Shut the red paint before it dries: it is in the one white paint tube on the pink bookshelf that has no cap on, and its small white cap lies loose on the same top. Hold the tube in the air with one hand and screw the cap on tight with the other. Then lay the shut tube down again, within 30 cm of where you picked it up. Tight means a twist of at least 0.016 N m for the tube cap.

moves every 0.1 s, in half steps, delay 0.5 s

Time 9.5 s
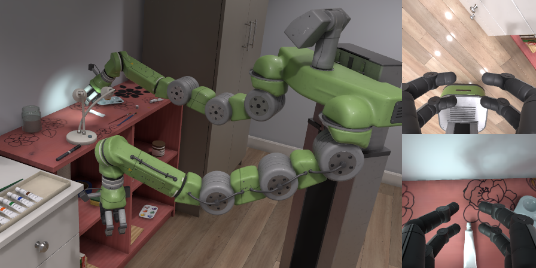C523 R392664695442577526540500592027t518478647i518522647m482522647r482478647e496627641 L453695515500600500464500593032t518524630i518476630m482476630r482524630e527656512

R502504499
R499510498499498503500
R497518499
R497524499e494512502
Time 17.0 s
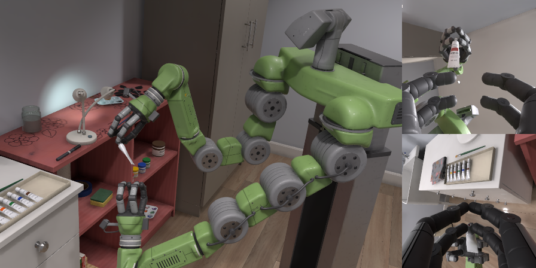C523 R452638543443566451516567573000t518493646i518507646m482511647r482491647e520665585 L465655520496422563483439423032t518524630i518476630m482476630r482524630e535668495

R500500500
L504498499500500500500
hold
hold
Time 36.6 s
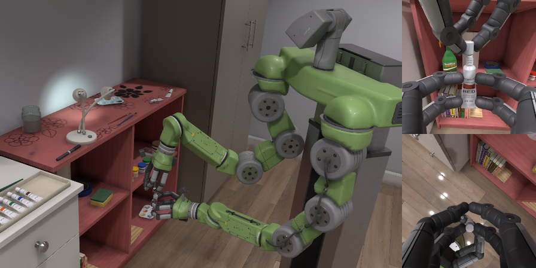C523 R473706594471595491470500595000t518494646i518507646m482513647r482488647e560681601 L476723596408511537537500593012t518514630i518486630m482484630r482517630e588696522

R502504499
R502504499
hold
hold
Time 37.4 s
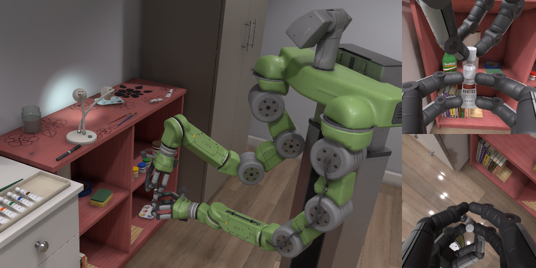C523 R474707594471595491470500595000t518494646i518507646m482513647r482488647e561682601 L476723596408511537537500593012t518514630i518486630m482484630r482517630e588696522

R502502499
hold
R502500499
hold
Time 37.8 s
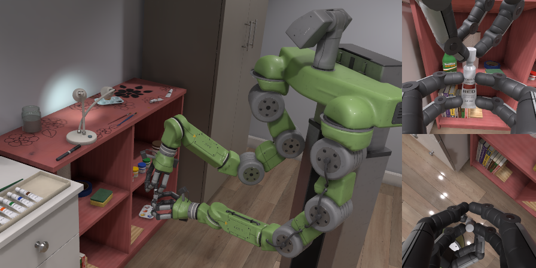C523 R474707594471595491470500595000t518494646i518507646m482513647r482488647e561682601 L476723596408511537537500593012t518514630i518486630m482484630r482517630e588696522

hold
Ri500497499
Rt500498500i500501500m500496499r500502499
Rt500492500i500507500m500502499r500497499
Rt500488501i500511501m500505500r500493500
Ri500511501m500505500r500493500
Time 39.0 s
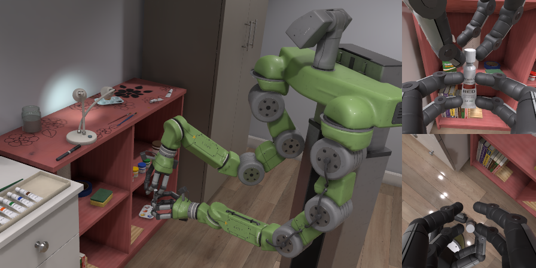C523 R474708594471595491470500595017t518483647i518516647m482517647r482483646e561682601 L476723596408511537537500593012t518514630i518486630m482484630r482517630e588696522

R519496506508500478500
R533494510513500462500
R535498509514500459500
R529504505511500469500e474460498
R518506502507500483500e485482499
Re493496498
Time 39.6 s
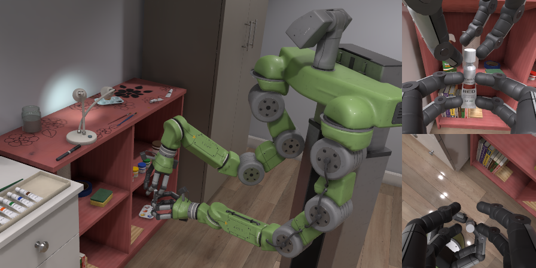C523 R474708594472596491470500595022t518481647i518519647m482519646r482481647e561682601 L476723596408511537537500593012t518514630i518486630m482484630r482517630e588696522

hold
R502498499500500500500
hold
hold
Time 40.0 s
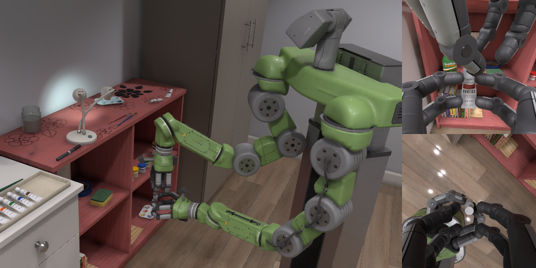C523 R481709596497600499470500595022t518481647i518519647m482519646r482481647e555672600 L476723596408511537537500593012t518514630i518486630m482484630r482517630e588696522

R500496500499500498500t500503500i500497500m500498500r500503500
R500496500501500496500t500506500i500494500m500495500r500505500
hold
R502498499t500506500i500494500m500495500r500505500
Rt500506500i500494500m500495500r500505500
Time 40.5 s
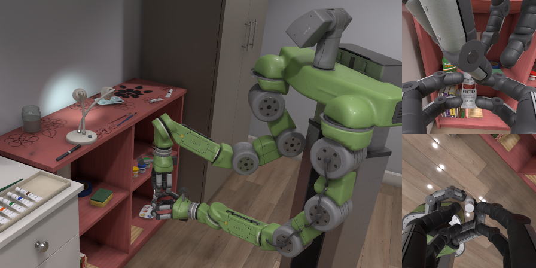C523 R482709596500600500470500595022t518481647i518519647m482519646r482481647e555672600 L476723596408511537537500593012t518514630i518486630m482484630r482517630e588696522

R502498499500504500500t500501499i500499499m500495500r500505500
R503498497500520500500t500500499i500499499m500495500r500505500
R504498492502542499500m500495500r500505500e502496499
R503498489503570501500m500495500r500505500 Le500504500
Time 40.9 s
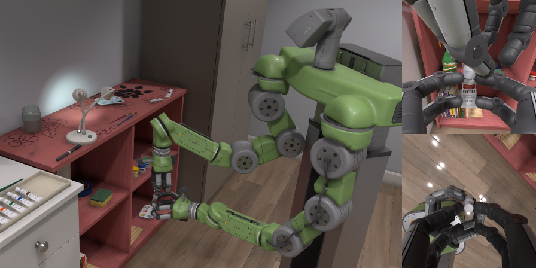C523 R482709597502600500470500595013t518486647i518515647m482516647r482485647e553670600 L476723596408511537537500593012t518514630i518486630m482484630r482517630e588696522

R501500485503592501500i500498499m500499499r500501499e499502498
R499500484503602501500t500505498i500492497m500495497r500505497e495500497
R497498484503604501500t500509496i500487494m500489494r500511494e493496498
R493498485501606502500t500511495i500484493m500487493r500514493e491502497
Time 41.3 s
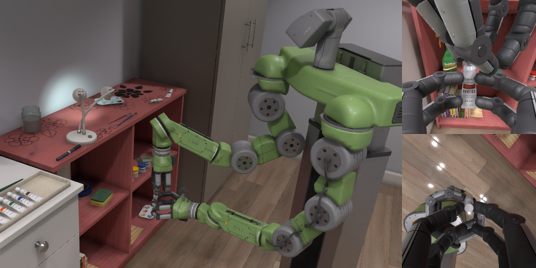C523 R482709596502600500475500597011t518487647i518514647m482510647r482490647e553670600 L476723596408511537537500593012t518514630i518486630m482484630r482517630e588696522

R492498488501606502500i500485494e489500497 Li500506497r500491496
R489498491503604501500r500512494e486498496
R487498492502604499500e484496497
R485498494503606501500m500488495e485496499
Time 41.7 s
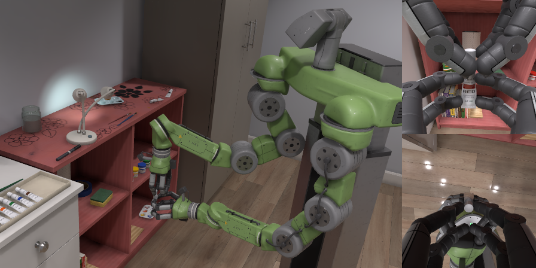C523 R481709594502600501534499594010t518487647i518513647m482507646r482493646e553670599 L476723596408511537537500593012t518514630i518486630m482484630r482517630e588696522

R487498498503606501500t500510496e487496498
R488498502503604501500e487496500
R487498504501604502500e487498500
R487498506503604501500e487498500
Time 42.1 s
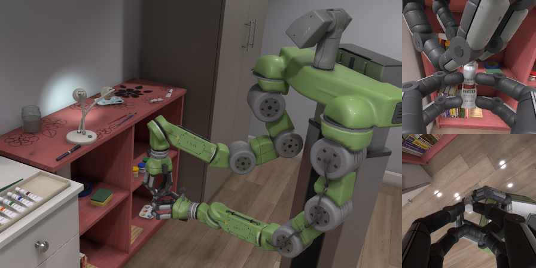C523 R479709591502600501589498546008t518488646i518512646m482506645r482494645e551670599 L476723596408511537537500593012t518514630i518486630m482484630r482517630e588696522

R489498510503606501500e488496502
R493498511503604501500e492496503
R494498513503604501500e494498502
R496498514503604501500e495500504
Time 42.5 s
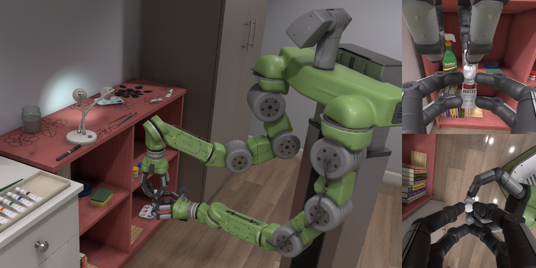C523 R476709591502600501596498473008t518488646i518512646m482506645r482494645e548670599 L476723596408511537537500593012t518514630i518486630m482484630r482517630e588696522

R501500515503606501500e497500503
R503500516501604502500e501502504
R507498515500604500500e503500503
R509498514502604499500e503502503
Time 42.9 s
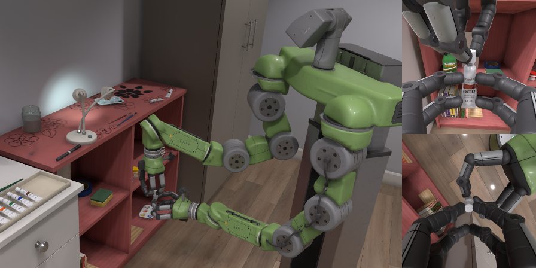C523 R473709593502600501544500410008t518488646i518512646m482506645r482494645e545669599 L476723596408511537537500593012t518514630i518486630m482484630r482517630e588696522

R510498511503604501500e507504502 Li500505497
R512498511503606501500e511502503
R515498508503604501500e511500503
R516498505502604499500e511502503
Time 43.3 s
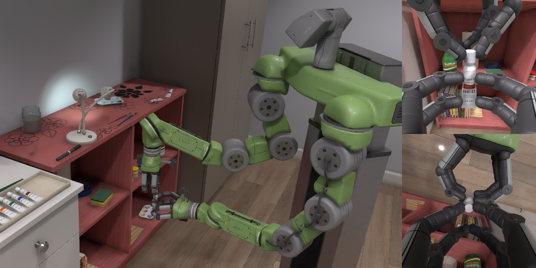C523 R473709596502600500480501402008t518488646i518512646m482506645r482494645e545669600 L476723596408511537537500593012t518514630i518486630m482484630r482517630e588696522

R518498502502600499500e513504500
R515498501503584501500e511506501
R510498499503562501500e508504499
R506500498500534500500
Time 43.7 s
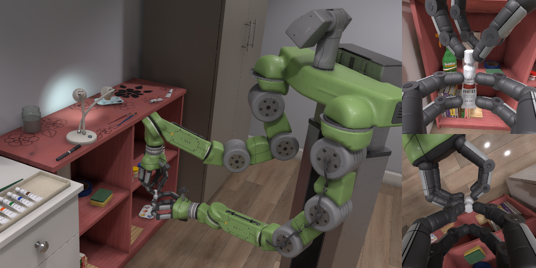C523 R475709599502600500419502441008t518488646i518512646m482506645r482494645e547670600 L476723596408511537537500593012t518514630i518486630m482484630r482517630e588696522

hold
R502498499t500508497i500487495m500490496r500510496
Rt500506498i500490496m500492497r500508497
Rt500505498i500492497m500494497r500506497
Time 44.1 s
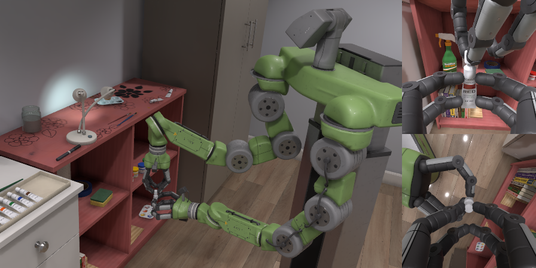C523 R478709600502600500400502507008t518488646i518512646m482506645r482494645e550670600 L476723596408511537537500593012t518514630i518487630m482484630r482517630e588696522

Rt500502499i500497499m500498499r500502499
R502496499t500500499i500501500m500501500r500500499
Rt500499500i500501500m500501500r500499500
R502498499500496500500t500498500i500502500m500502500r500499500
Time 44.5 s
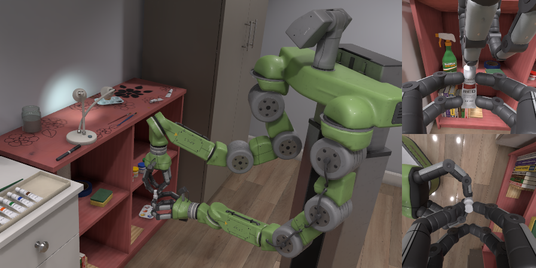C523 R478709600502600500402502522008t518488646i518512646m482506645r482494645e550671600 L476723596408511537537500593012t518514630i518487630m482484630r482517630e588696522

R497498499500468500500t500498500i500502500m500502500r500498500
R491498499500436500500t500495500i500505500m500507500r500493500
R487498498498408501500t500497500i500503500m500509500r500491500
R486498496498392501500r500492501
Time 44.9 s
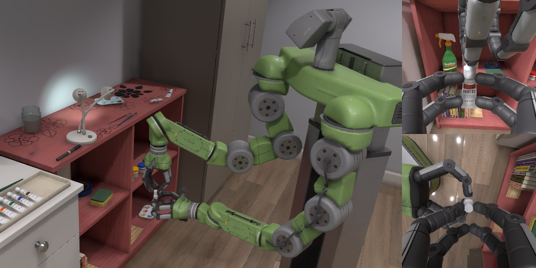C523 R478709600502600500402502521011t518487646i518514647m482507646r482493646e550671600 L476723596408511537537500593012t518514630i518487630m482484630r482517630e588696522

R487498492498386501500m500505501r500495501e489490499
R488498489498384501500e489496497
R491498486498384501500e489498497
R494500483498384501500r500499500e491500497
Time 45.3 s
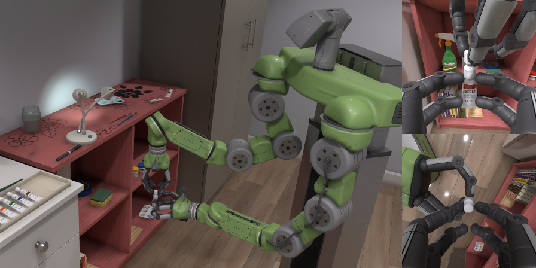C523 R477709600502600501400502491018t518483646i518517647m482511646r482489646e549669600 L476723596408511537537500593012t518514630i518487630m482484630r482517630e588696522

R498500482497384499500e492500496
R500498481497384499500e497498497
R502496482498384501500e501500496
R507498483498384501500e505502496
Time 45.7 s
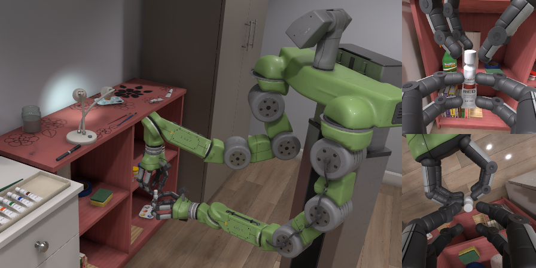C523 R474709598502600500438502421019t518482646i518518647m482517647r482483646e547667600 L476723596408511537537500593012t518514630i518487630m482484630r482517630e588696522

R512498485497384499500e508502497
R515498487497382499500e508502499
R515498489498384501500e512504498
R518498492498384501500e515504499
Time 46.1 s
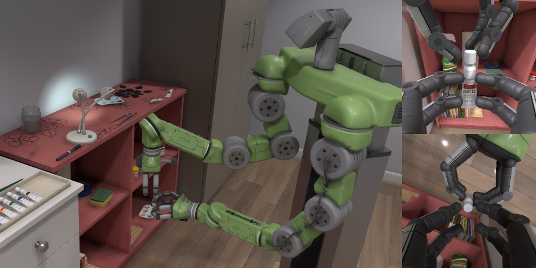C523 R473709594502600500517500401019t518482646i518518647m482518647r482482646e546666599 L476723596408511537537500593012t518514630i518487630m482484630r482517630e588696522

R520498496497384499500e515502501 Lt500496498i500504498m500508496
R521500499497382499500e515502501
R518498502497384499500e513502502
R517498507498384501500e513504502
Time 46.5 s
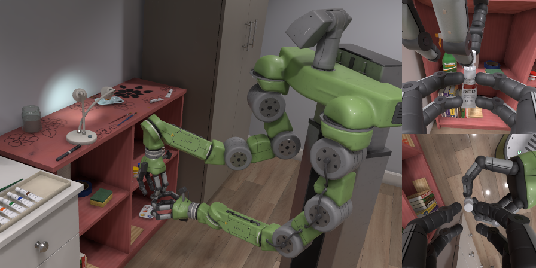C523 R475709592502600500584498446019t518482646i518518647m482518647r482482646e547667599 L476723596408511537537500593012t518514630i518487630m482484630r482517630e588696522

R514498510498384501500e511510503 Le500498500
R515498512497382499500e508510504
R511498515497384499500e505506503
R508498516497386499500e505506503 Le500498500
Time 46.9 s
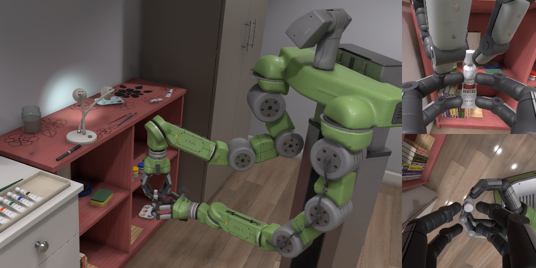C523 R479709591502600500593498536019t518482646i518518647m482518647r482482646e551668599 L476723596408511537537500593012t518514630i518486630m482484630r482517630e588696522

R505498515498398501500e501502502
R502498512498414501500e501498502
R503500508500448500500
hold
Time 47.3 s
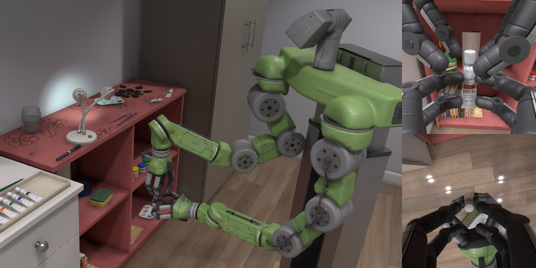C523 R481709593502600500545499589019t518482646i518518647m482518647r482482646e553669599 L476723596408511537537500593012t518514630i518486630m482484630r482517630e588696522

hold
hold
R501498497t500504500i500494500m500495500r500505500
R501500497
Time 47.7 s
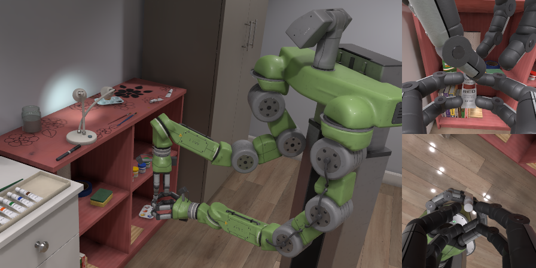C523 R482709596502600500478500597019t518482646i518518647m482518647r482482646e554669600 L476723596408511537537500593012t518514630i518486630m482484630r482517630e588696522

Rt500504500i500494500m500495500
Rt500504500i500494500m500494500r500505500
Rt500504500i500499499m500495500r500505500
R502498499500504500500t500499500m500494500r500505500
R503498495500520500500i500500499m500494500r500505500
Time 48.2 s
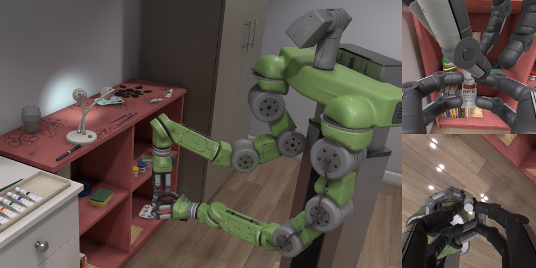C523 R482709596502600500477500597015t518484646i518516647m482516647r482484647e554669600 L476723596408511537537500593012t518514630i518486630m482484630r482517630e588696522

R502498493500544500500r500505500
R502498487503574501500t500503499i500496499m500497499r500502499e497502499
R501498485503596501500t500507497i500490496m500492495r500507496e497502497 Lr500490494
R497498484503606501500t500511496i500485494m500487493r500513493e493504498
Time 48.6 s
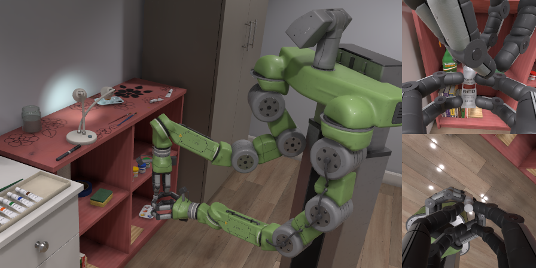C523 R482709596502600500478500597011t518487647i518514647m482509647r482490647e554670600 L476723596408511537537500593012t518514630i518486630m482484630r482517630e588696522

R495500485503608501500t500511496i500484493m500486492r500514493e491504497
R491500486503608501500m500487493e489498497
R490498489501608502500e489496497
R489498491501608502500e487496498
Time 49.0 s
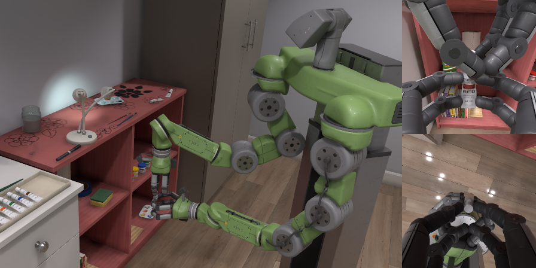C523 R482709594502600501515499599011t518487646i518513647m482506647r482493647e553670600 L476723596408511537537500593012t518514630i518486630m482484630r482517630e588695522

R487498494503608501500e484498497
R486498496502608499500e482496498
R485498499503608501500e485496499
R486498503503610501500e485498501 Lr500491495
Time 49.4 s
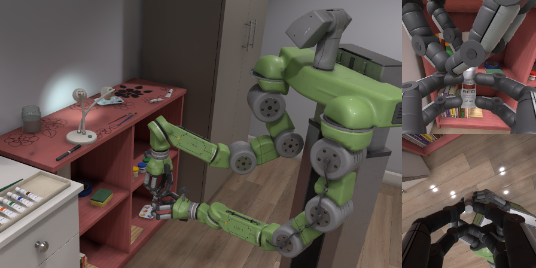C523 R480709592502600501580498560007t518488646i518512646m482505646r482494646e552671599 L476723596408511537537500593012t518513630i518486630m482484630r482516630e588696522

R487498506503610501500e487498500
R489498510501608502500e490496501 Li500506498
R491498511503608501500e491498503
R494498513503608501500e492498503
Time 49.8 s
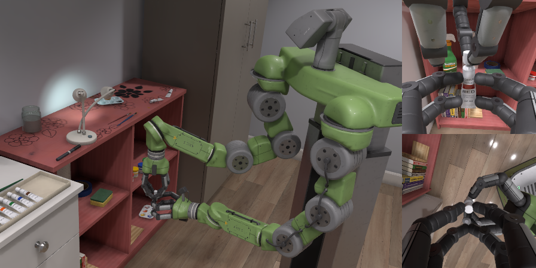C523 R476710591502600501597498478008t518488646i518512646m482505646r482494646e548670599 L476723596408511537537499593012t518513630i518485630m482484630r482516630e588696522

R496498514503606501500e495498504
R500498513503586501500e497500503 Lr500491496
R501498508500564500500e499498503
R501498504500536500500
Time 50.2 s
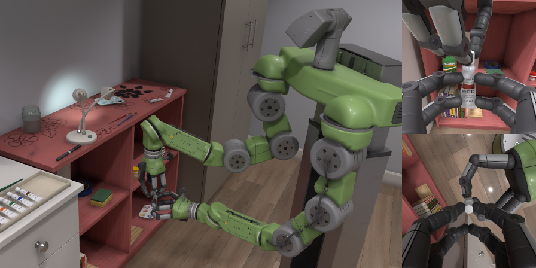C523 R474710593502600500562499421008t518488646i518512646m482505646r482494646e546669599 L476723596408511537537499593012t518513630i518485631m482484630r482516630e588695522

Rt500508497i500488495m500489495r500511495
Rt500505498i500492497m500494497r500506497
Rt500504498i500494498m500495498r500505498
R502498499500504500500t500505498i500493497m500494497r500506497 Li500507496m500511494r500490495
